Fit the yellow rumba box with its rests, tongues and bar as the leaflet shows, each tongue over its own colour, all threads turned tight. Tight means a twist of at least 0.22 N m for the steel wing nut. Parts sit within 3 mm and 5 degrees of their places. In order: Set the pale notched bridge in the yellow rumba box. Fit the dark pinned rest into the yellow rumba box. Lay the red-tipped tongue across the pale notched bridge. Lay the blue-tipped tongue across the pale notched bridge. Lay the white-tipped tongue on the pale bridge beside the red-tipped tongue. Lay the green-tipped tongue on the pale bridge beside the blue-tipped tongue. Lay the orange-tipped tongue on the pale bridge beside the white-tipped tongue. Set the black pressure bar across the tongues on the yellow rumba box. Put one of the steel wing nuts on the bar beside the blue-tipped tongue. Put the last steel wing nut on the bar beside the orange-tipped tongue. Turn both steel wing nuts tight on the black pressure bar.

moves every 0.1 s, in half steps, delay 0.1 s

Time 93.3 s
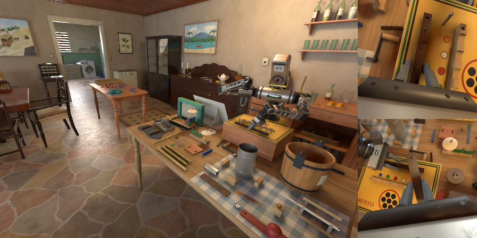C523 R636605583477584450409500542023e610593660 L644641545470588536576500565035e731605539

L500476500
L514462498500492500500
L537456489500480500500
R505504495502502500500 L558458481500470502500
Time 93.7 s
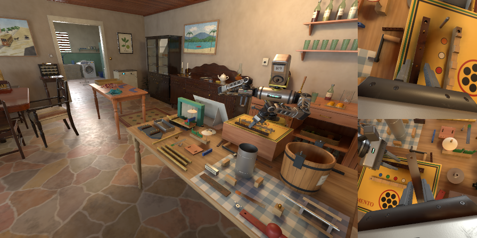C523 R636605583477584450409500542023e610593660 L646635545468588535573500568035e735603535

R512510486504506499500 L567468480502466502500
R523520469506514497500e506486452 L571476479502464502500
R538534452509522494500e513478425 L573480477502462502500
R550544440513528492500e522464409 L573480477502462502500
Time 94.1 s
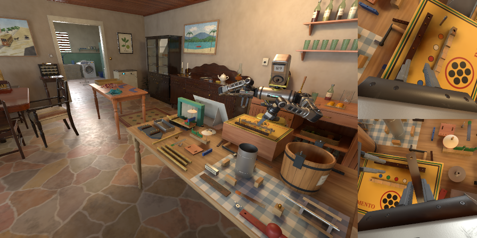C523 R640608578475586455413500549023e611590650 L661628540459587525553500585035e754604528

R555550433513530492500e532458405 L573480477502462502500
R555550431512532490500e539480401 L573478479502464500500
R557550431512532490500e547490402 L575478478500464500500
R551556442510526490500e545490423 L575478476500462502500
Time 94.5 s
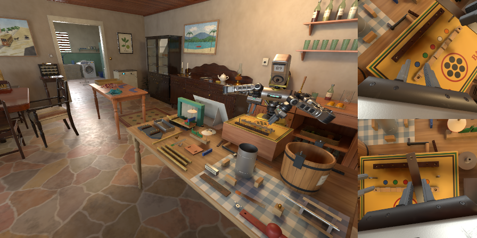C523 R651619563473592471426500568023e620585628 L677623535452587513527500596035e772604525

R535560459505518493500 L575480476500462502500
R518554478501510496500 L573478477500462500500
R507544493502504498500 L573478477502462500500
R502528498 L575478476500464502500
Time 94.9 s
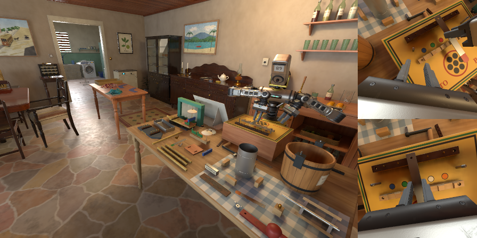C523 R658631555473594478435500576023e624588621 L693618530449586498498500600035e789602526

L577480478500464502500
L575480478500462502500
L575478476500462500500
L577478476500462500500
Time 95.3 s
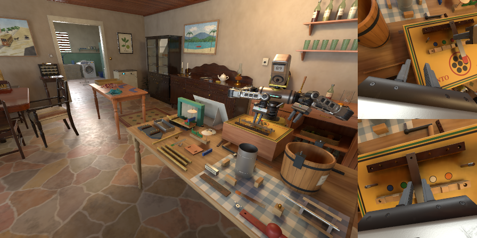C523 R658634555474594478435500576023e624588621 L710614525450585484470500595035e804598531

L577478476500462502500
L577480476498462502500
L579480476498464500500
R500500500 L577478476500464500500
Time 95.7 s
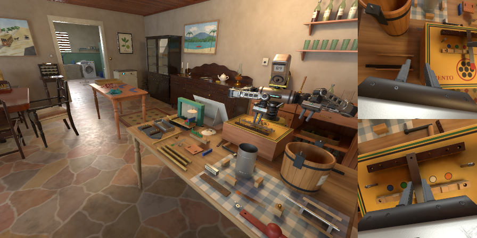C523 R658634555474594478435500576023e624588621 L727609519455584470444500583035e818595539

L573480479500464500500
L560484483498470500500
L543488488498480500500
L525494493500490500500
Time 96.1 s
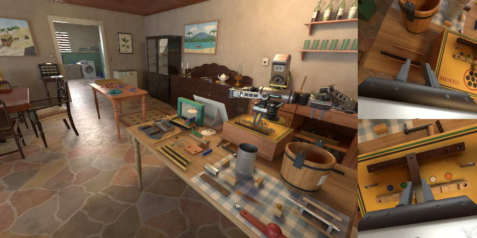C523 R658634555474594478435500576023e624588621 L742605515463584459426500567035e826592546

L509498496500496500500
hold
hold
hold
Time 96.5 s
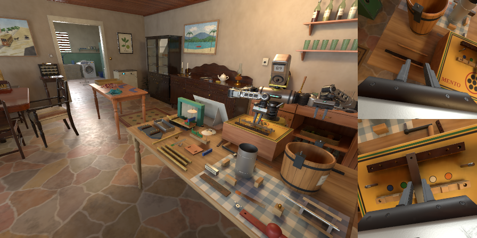C523 R658634555474594478435500576023e624588621 L744605515465584458424500565035e827592547

R500502498500502498500
R500504498498506498500
R498508498
R500510498
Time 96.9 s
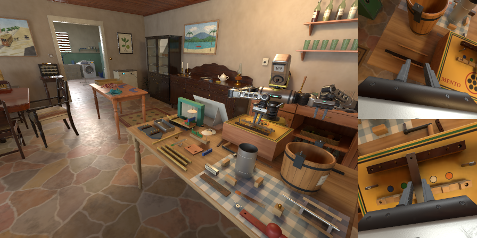C523 R658635555474594478437501578023e624589621 L744605515465584458424500565035e827592547

R500512500
R500512500
R500508500
R500504500
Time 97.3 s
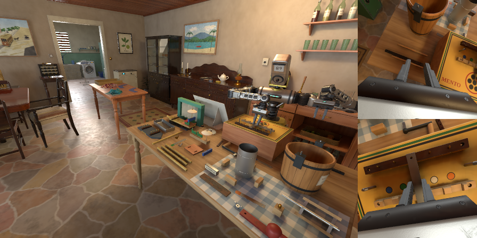C523 R658637555474594478437501578023e624590621 L744605515465584458424500565035e827592546

hold
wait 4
R500502500500500500514 L486500499
R500500500 L469500497500502500500
R498488500 L441500498500506500500
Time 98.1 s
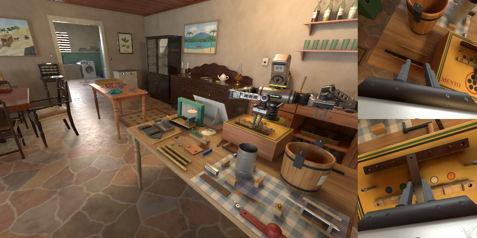C523 R658637555474594478437501578037e624590621 L742605514464584458424500565035e823593543

R496470503 L419500504500510500500
R485448517498492502500 L406500519500510500500
R474434535495482505500 L404500533500510500500
R461432554492476510500 L414498550500512500500e416494460
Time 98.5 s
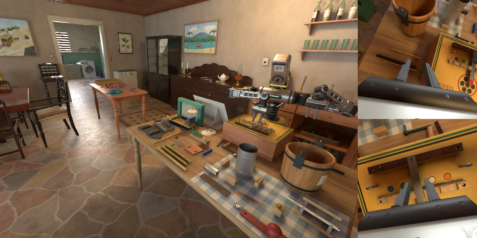C523 R656629557473593476434501575037e621586626 L724605517462584461428500570035e804596531

R452436563490472510500 L431498557500512500500e426492473
R451440568488468510500 L454500549
R451442568488468510500 L473502533500504500500
R452442563489470508500 L489500516
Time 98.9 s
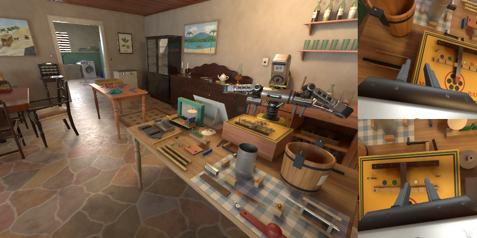C523 R646615571473588462419501559037e612582648 L711605528460584464433500574035e791594526

R458448558489472506500
R469462544491480506500 L500500500
R480476526494488503500
R492488510498494500500
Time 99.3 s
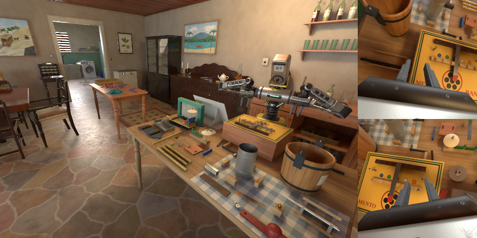C523 R638605583477584451410501543037e610583666 L710604529459584464434500575035e791594526

hold
hold
hold
B500500503
B499500511
